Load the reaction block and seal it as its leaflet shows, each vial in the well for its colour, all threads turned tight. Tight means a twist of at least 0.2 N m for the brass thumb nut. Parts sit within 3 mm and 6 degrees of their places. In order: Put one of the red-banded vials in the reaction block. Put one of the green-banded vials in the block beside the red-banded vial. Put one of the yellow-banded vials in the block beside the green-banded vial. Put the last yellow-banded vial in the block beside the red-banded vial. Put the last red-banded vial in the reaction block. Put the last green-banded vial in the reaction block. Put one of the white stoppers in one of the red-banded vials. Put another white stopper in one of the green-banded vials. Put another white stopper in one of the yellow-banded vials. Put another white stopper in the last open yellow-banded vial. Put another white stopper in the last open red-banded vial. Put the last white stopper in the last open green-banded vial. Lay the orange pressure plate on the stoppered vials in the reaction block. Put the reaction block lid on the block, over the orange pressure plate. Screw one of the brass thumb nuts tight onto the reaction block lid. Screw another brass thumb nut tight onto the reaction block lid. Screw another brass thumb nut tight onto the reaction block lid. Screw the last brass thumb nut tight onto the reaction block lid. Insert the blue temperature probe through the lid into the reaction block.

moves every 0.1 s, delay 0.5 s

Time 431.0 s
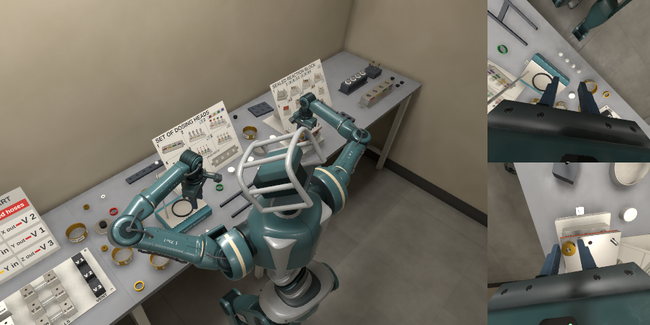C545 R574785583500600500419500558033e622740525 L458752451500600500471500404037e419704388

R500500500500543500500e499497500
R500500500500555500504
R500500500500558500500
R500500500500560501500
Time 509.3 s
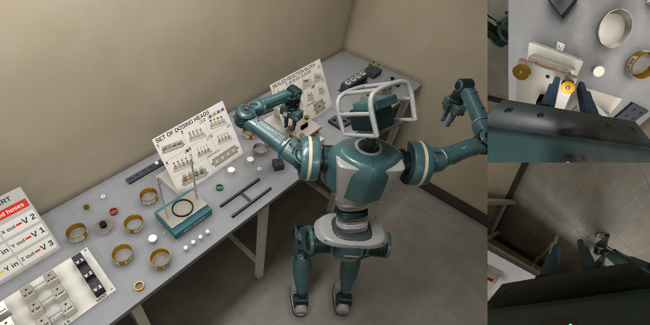C545 R751771592500600500514500401033e750737520 L559784598500600499417500556033e502728549

L500500500499441500500e501496500
L500500500500441500500
L500500500500441500500e501494499
L500500500499440500500
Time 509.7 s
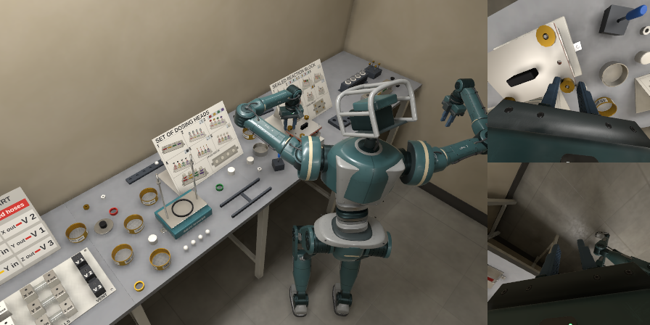C545 R751771592500600500514500401033e750737520 L559784598500600500404500472033e503726549

L500499500500445500485
L500500500500463500500
hold
hold
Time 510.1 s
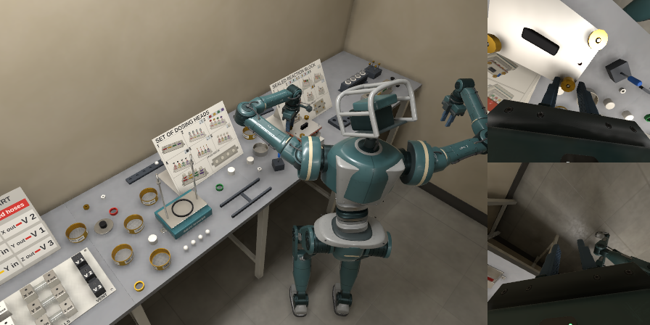C545 R751770592500600500514500401033e750737520 L559783598500600500461500408033e503724549

L500500500500503500500
L500500500500522500493
L500500500500545500500e500501500
L500500500500556500500
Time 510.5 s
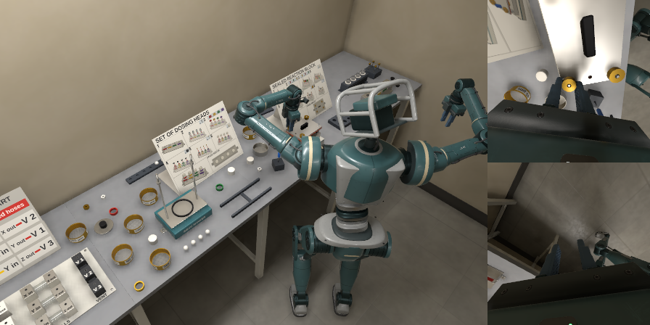C545 R751771592500600500514500401033e750736520 L559783598500600500535500406025e503722549

L500500499500558500500
L500500499500559500500
L500500498500559500500e499503500
L500500498500558500500
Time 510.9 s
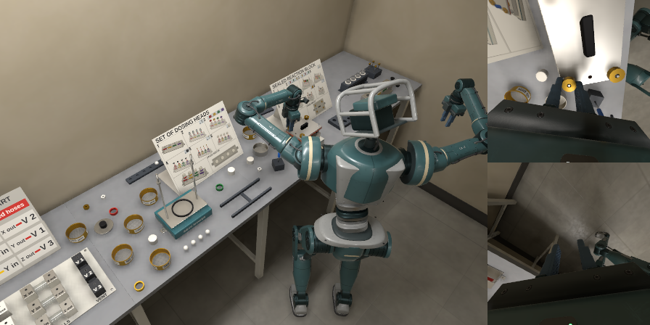C545 R751771592500600500514500401033e750736520 L559783598500600500523500403024e503723549

L500500497500559500500
L499500498500559500500e498503499
L498501498500559500500
L498501498500559500500
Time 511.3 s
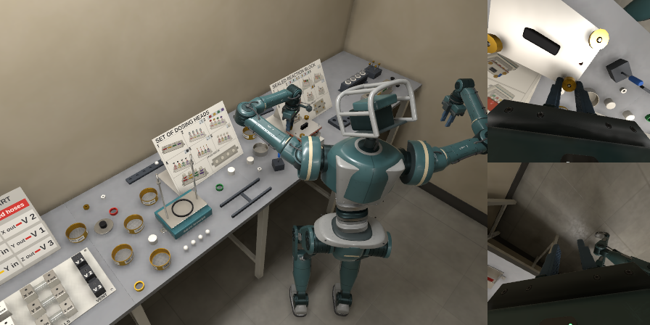C545 R751771593500600500514500401033e750737520 L559783599500600499441499419024e503725549

L498501498500558500500
L497501498500559500500e499502499
L497501498501559500500
L497501499501559501500
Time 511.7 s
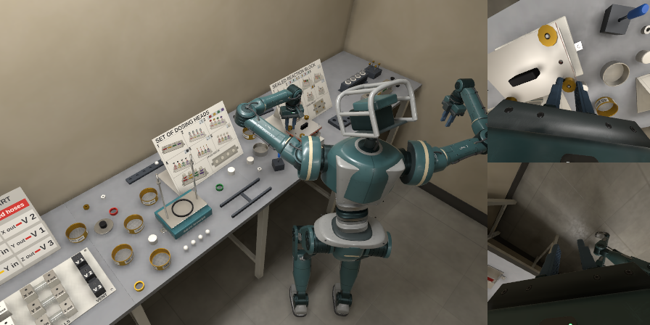C545 R752771593500600500514500401033e750737520 L560783598500600499400500494023e503726549

L497501499500559501500
L497500499500558501500e500500500
L497500499501559501500
L497500499501558501500
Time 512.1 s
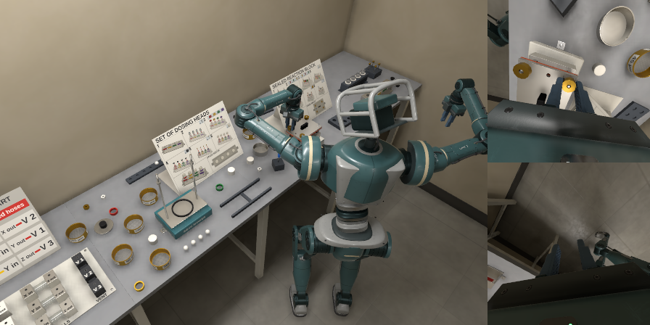C545 R752771592500600500514500401033e750737520 L560784598500600499432501574023e503728550

L497500500501558501500
L497500500501559501500
L497500500501558501500e499500499
L497500500501558501500
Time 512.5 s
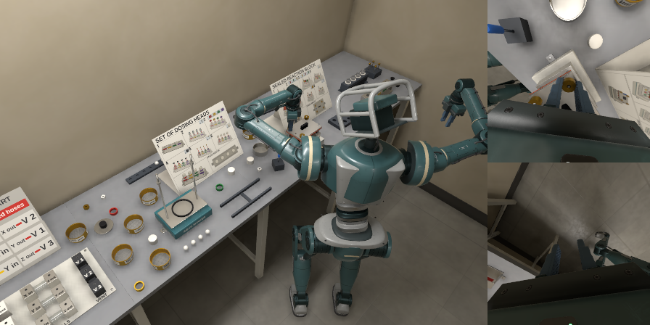C545 R752771592500600500514500401033e750737520 L560784598501600499514501599023e502729550

L497500500501559501500
L498500500501558500500
L498500500501556500500e499501499
L498500500501536500500
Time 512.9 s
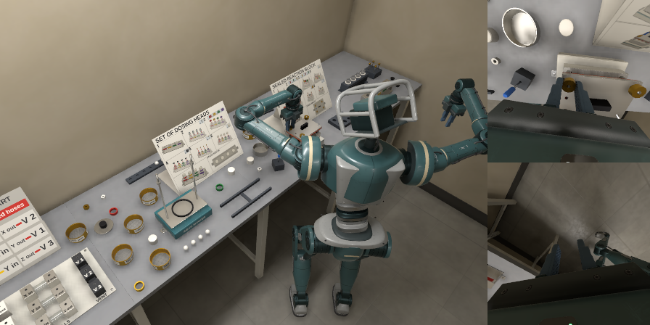C545 R752771592500600500514500401033e750737520 L560784598501600499586500551023e502731550

L498500500500513500500
hold
hold
L500500500500500500500
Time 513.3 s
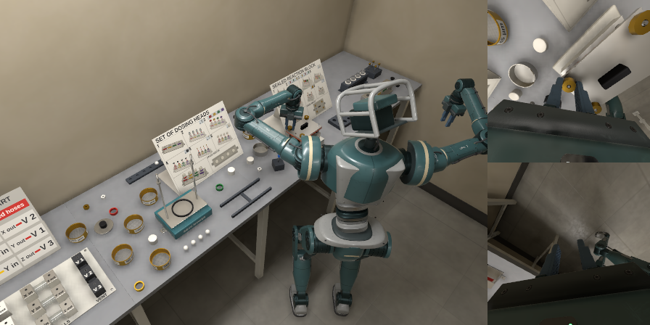C545 R752771593500600500514500401033e750737520 L560784598500600499594500466023e502732550

hold
hold
hold
L500500500500500500510
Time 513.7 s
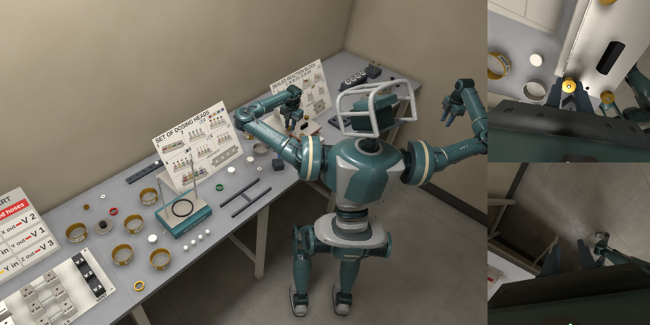C545 R751771592500600500514500401033e750737520 L560784598500600499578499437023e502732550

hold
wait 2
L500500500500499500500
L499500500500482500500
L498500500500458500500
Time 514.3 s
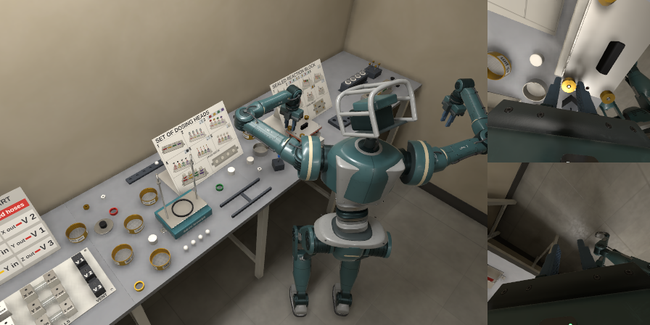C545 R751771592500600500514500401033e750737520 L560784598500600499578499437033e502732550

L499500500500445500500
L500500500499441500500e501495500
L500500500499441500500
L500500500500441500500
L500501500500442500500
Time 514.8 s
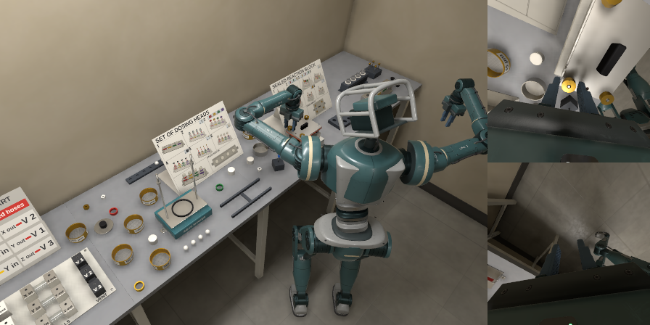C545 R751771592500600500514500401033e750737520 L559784598500600499584499446033e502732550

L500500500499441500500e500496499
L500500500499442500500
L500500500500442500500
L500500500500441500500e500496499
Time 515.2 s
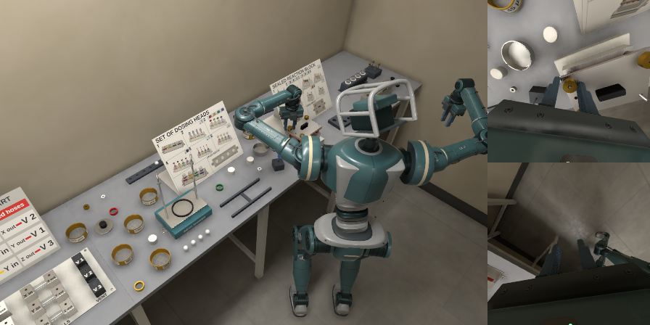C545 R751770592500600500514500401033e750736520 L559784598500600499596500529033e502731550

L500500500500441500500
L500500500500441500500
L500500500500442500500e501494499
L500500500500441500500
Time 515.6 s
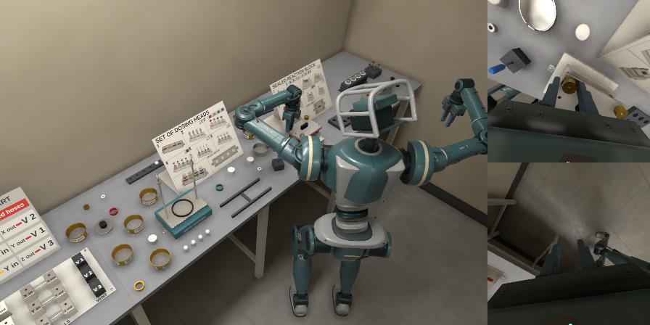C545 R751771592500600500514500401033e750737520 L559784598500600499539501592033e502730550

L500499500500441500500
L500500500499441499500
L500500500499441499500e500496499
L500500500500440500500
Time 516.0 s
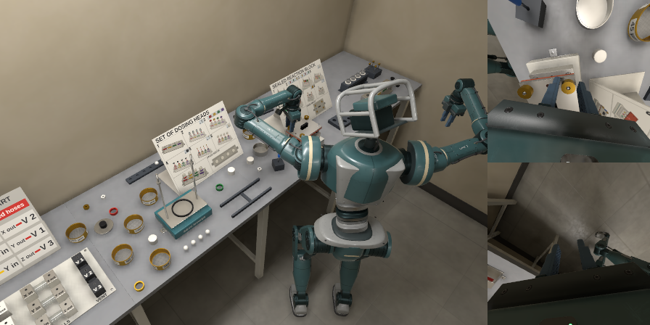C545 R751770592500600500514500401033e750737520 L559784598500600500453500588033e502729550

L500500500500441501500
L500500500499442500500e502495500
L500500500499442500500
L500500500500441500500
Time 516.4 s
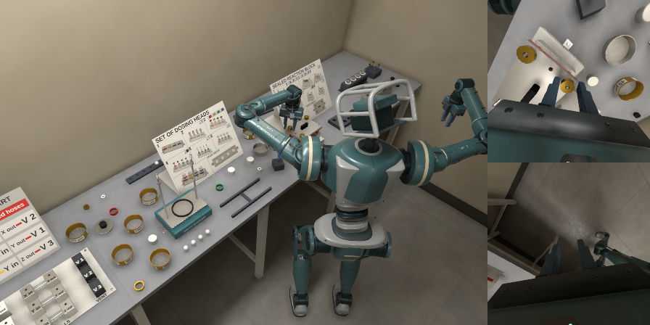C545 R751771592500600500514500401033e750737520 L559784598500600499402500520033e502727549

L500500500500441500500
L500500500499441500500e501494499
L500500499499442500485
L500500500500459500500
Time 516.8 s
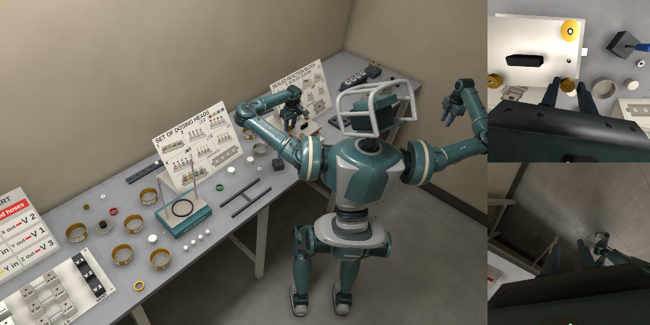C545 R751771592500600500514500401033e750737520 L559784598500600499423500436033e503725549

L500500500500482500500
hold
hold
L500500500500518500493
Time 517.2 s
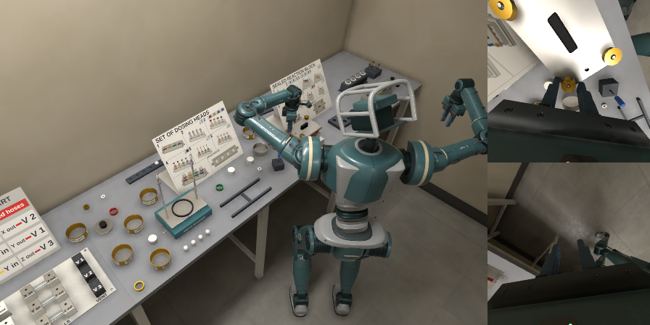C545 R751770592500600500514500401033e750737520 L559784598500600499501499400033e503723549

L500500500500542500500
L500500500500555500500e499502500
L500500499500558500500
L500500499501559500500
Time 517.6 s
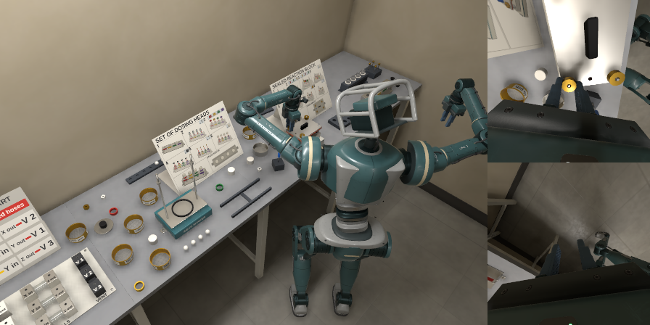C545 R751771592500600500514500401033e750737520 L559784598500600500537500407025e503723549

L500500498501558500500
L500500498500560500500e499502500
L499500498500559500500
L499500497500558500500
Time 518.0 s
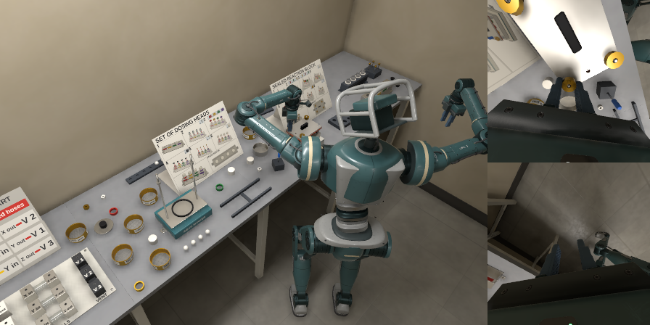C545 R751771593500600500514500401033e750737520 L559784598500600499487499401025e503724549

L499500497500559501500
L498500498500559501500e500501500
L498500499500559500500
L498500499500559500500
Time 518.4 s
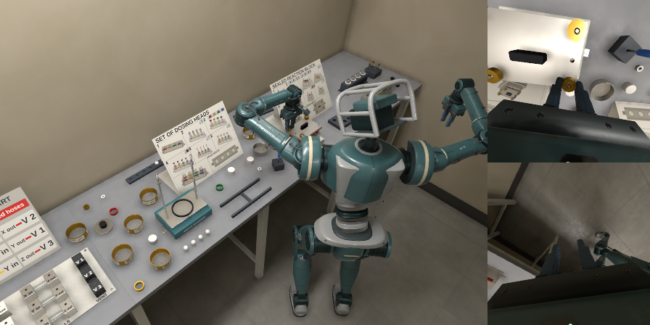C545 R752771593500600500514500401033e750736520 L559784599500600500414500448024e503725549

L498500499500559500500
L498500499500558500500e499501499
L497500499501559500500
L497500499501559501500
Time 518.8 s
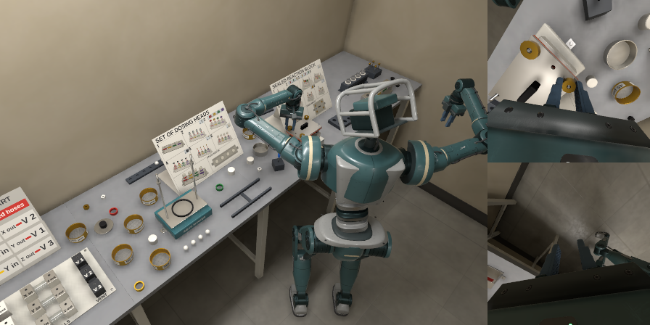C545 R752771593500600500514500401033e750737520 L560784598500600500406500533023e503727550

L497500499501559501500
L497500499500558501500
L497500499500558501500e500500500
L497500499501559501500
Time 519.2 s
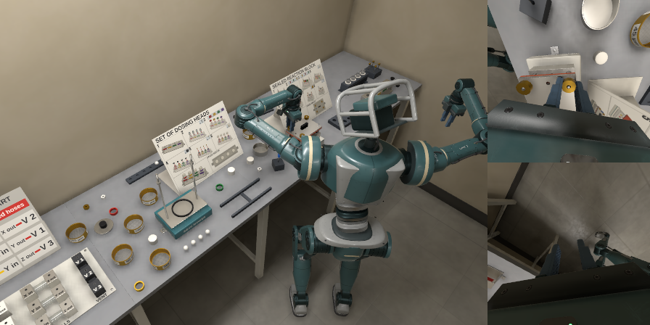C545 R752771592500600500514500401033e750737520 L560784598500600499466501594023e502728550

L498500500501560501500
L498500500501559501500
L498500500501559500500e499501499
L498500499501559500500
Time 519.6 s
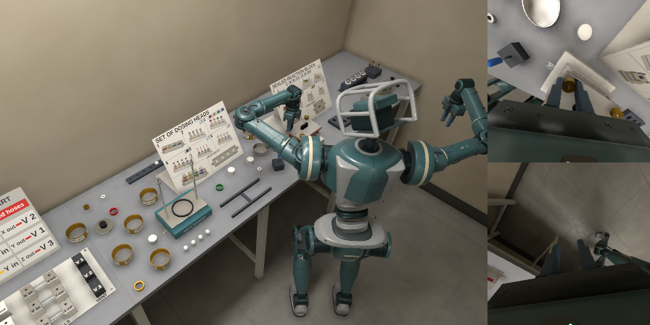C545 R752771593500600500514500401033e750737520 L560784598501600499551500586023e502730550

L498500499501558501500
L498500499500541501500
L498500499500517501500
hold
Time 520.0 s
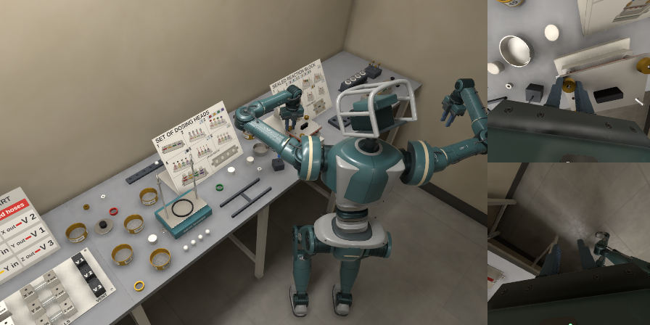C545 R751771593500600500514500401033e750737520 L560784598500600499599500515023e502731550

L498500499500500500500
hold
L500500500500500500500
hold
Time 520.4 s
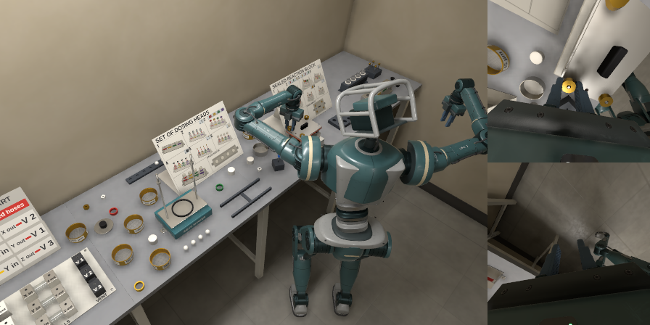C545 R751771593500600500514500401033e750737520 L560784598500600500580500441023e502732550

hold
hold
hold
L499500500500500500510
hold
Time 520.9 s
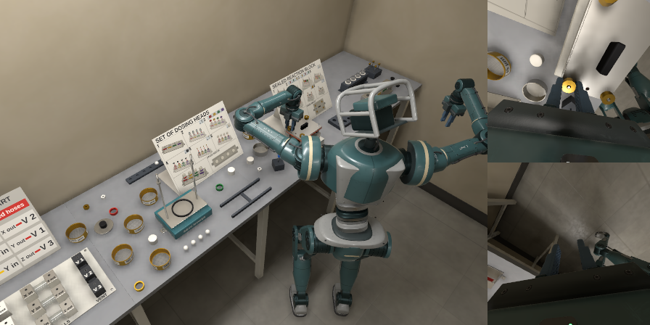C545 R751771592500600500514500401033e750737520 L560784598500600500578499437023e502732550

L500500500
hold
L500500500500486500500
L499500499499463500500
L498500499499447500500
L499500500500442500500e500496499
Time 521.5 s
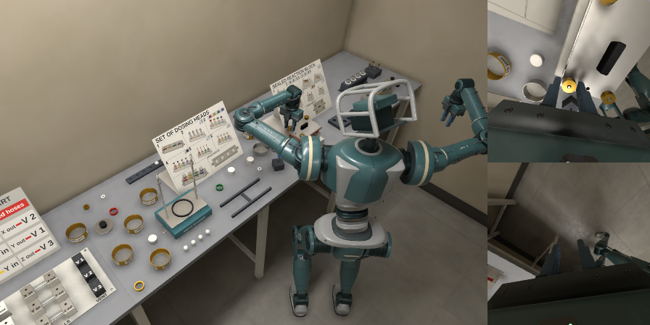C545 R751771592500600500514500401033e750737520 L559784598500600500578499437033e502733550

L500500500500441500500
L500500500499441500500
L500500500499441500500e501496500
L500500500500441500500
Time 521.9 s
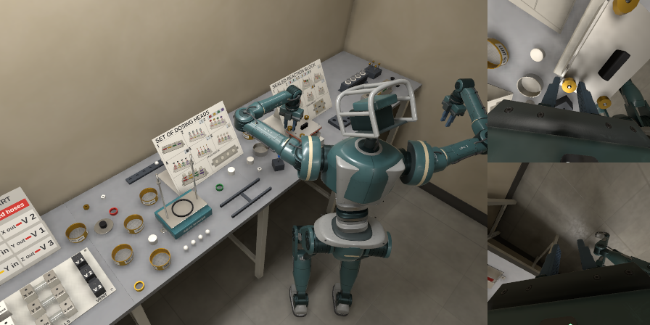C545 R751771592500600500514500401033e750737520 L559784598500600499592499460033e502733550

L500500500500441500500
L500500500499441500500
L500500500499441500500e501495500
L500500500500441500500
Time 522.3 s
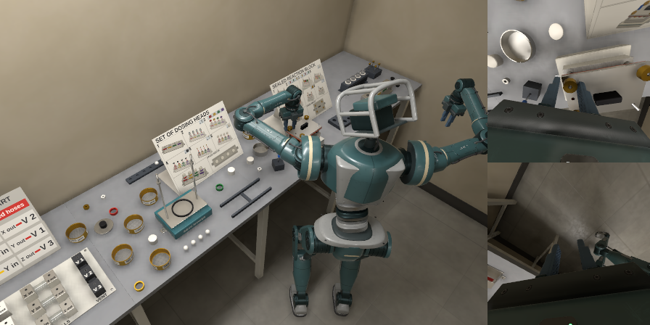C545 R751770592500600500514500401033e750736520 L559784598500600499590500544033e502732550

L500499500500441500500
L500500500500442500500
L500500500500442500500e501494499
L500500500500442500500
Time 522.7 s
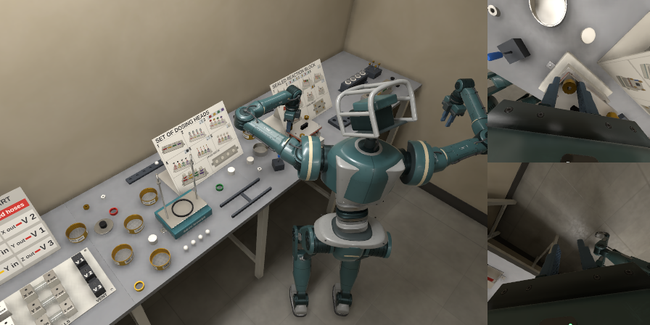C545 R751770592500600500514500401033e750737520 L559784598500600499522501598033e502731550

L500499500500442500500
L500500500500441500500
L500500500500441500500e502494500
L500500500500441500500
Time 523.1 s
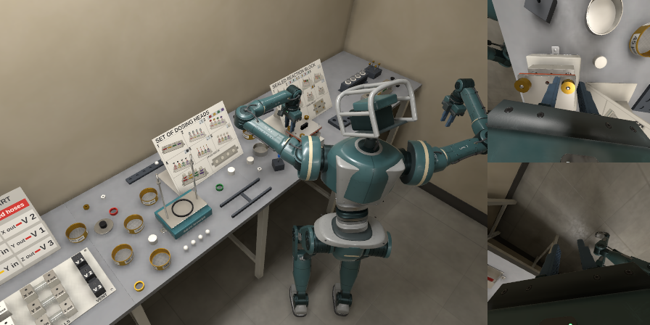C545 R751770592500600500514500401033e750737520 L559784598500600499438500579033e502729550

L501500500499441500500
L500500500499441500500
L500500500500441500500
L500500500500442500500e500494498
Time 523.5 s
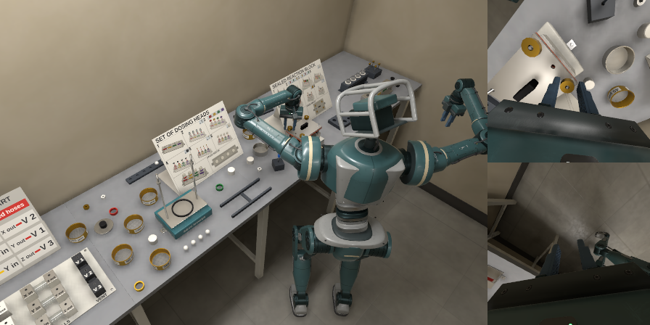C545 R751771592500600500514500401033e750737520 L559784598500600500400500503033e502728549

L500500500500441500500
L500500500500441500500
L500500500499455500485
L500500500499478500500
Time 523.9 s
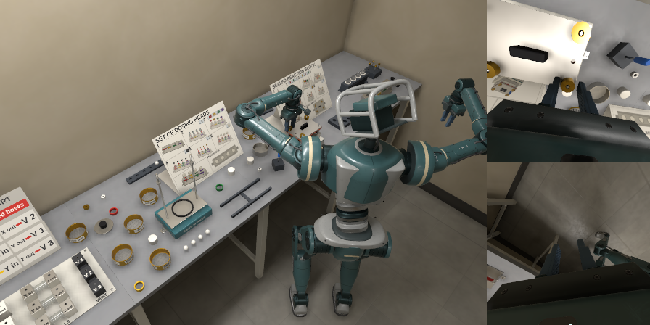C545 R751771592500600500514500401033e750737520 L559784598500600499435499424033e503726549

L500500500500494500500
hold
L500500500500514500500
L500500500500537500492e500500500
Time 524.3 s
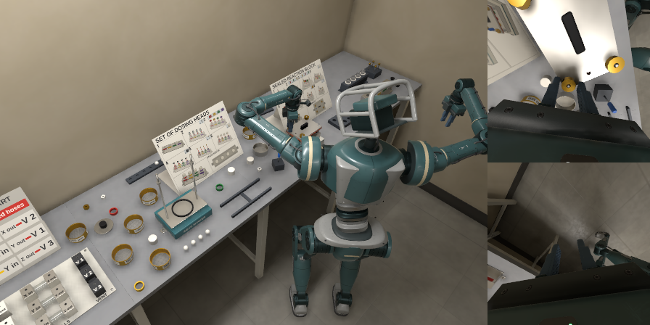C545 R751771592500600500514500401033e750737520 L559784598500600500518500402033e503724549

L500500500500553500500
L500500499501558500500
L500500499501559500500
L500500499500559500500e499502500
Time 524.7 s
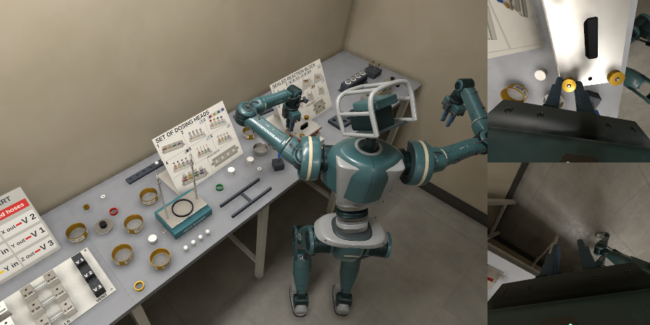C545 R751771592500600500514500401033e750737520 L559784598500600499537500407025e503724549

L500500498500559500500
L499500498500559500500
L499500497500560500500
L499500497500559500500e499502499
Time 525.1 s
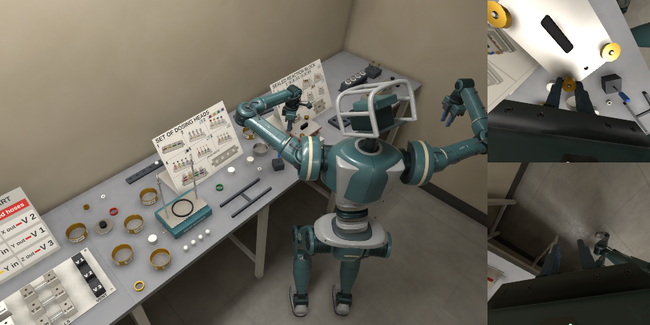C545 R751771593500600500514500401033e750737520 L559784598500600500469499405025e503725549

L498500497500559500500
L498500499500558501504
L498500499500558500504
L498500499500558500500e499500499
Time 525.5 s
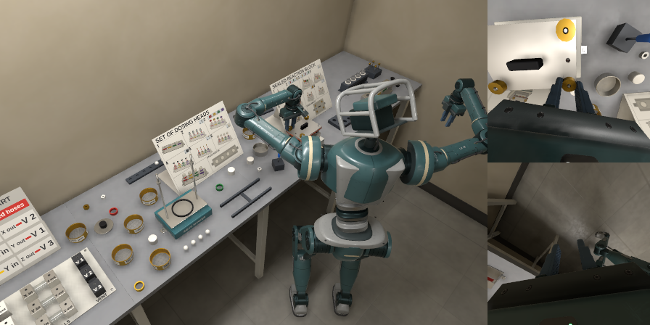C545 R752771593500600500514500401033e750737520 L559784599500600500407500464025e503727550

L498500499500559501500
L498500499501558501500
L498500499501558500500
L498500499500558500500
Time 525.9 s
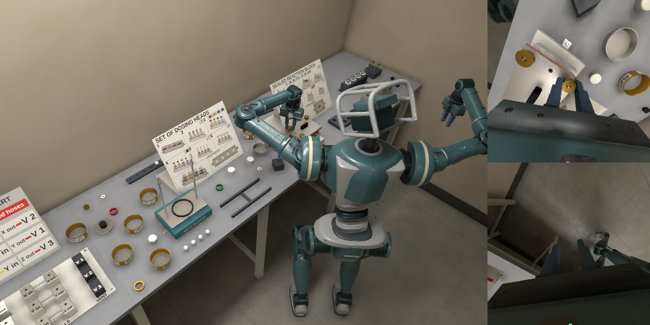C545 R752771592500600500514500401033e750737520 L560784598500600500413500550023e502728550

L498500499500559501500e500500500
L498500499501559501500
L498500499501559501500
L498500499501558500500
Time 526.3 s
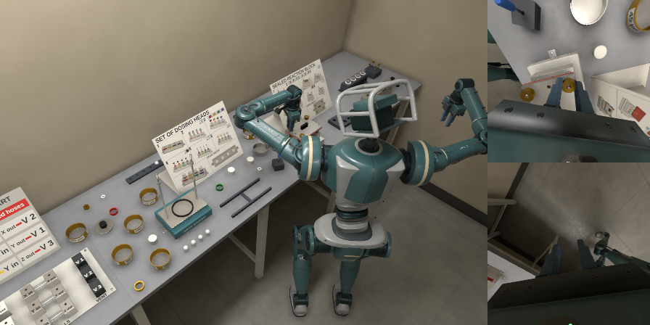C545 R751771593500600500514500401033e750737520 L560784598500600500484500599023e502729550

L498500499500559500500e498503499
L498500499500559501500
L498500499501558501500
L498500499501559500500e499502499
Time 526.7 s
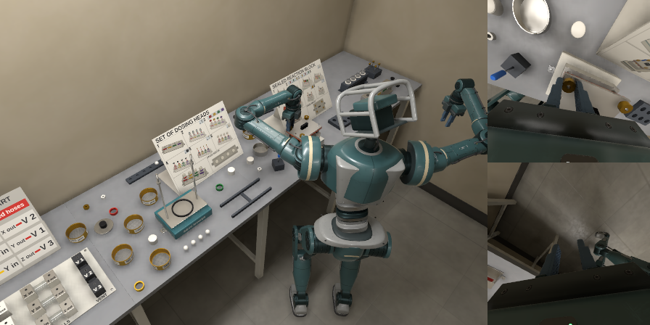C545 R752771592500600500514500401033e750737520 L560784598500600499566500575023e502731550

L498500499500546500500
L497500499500523501500
hold
hold
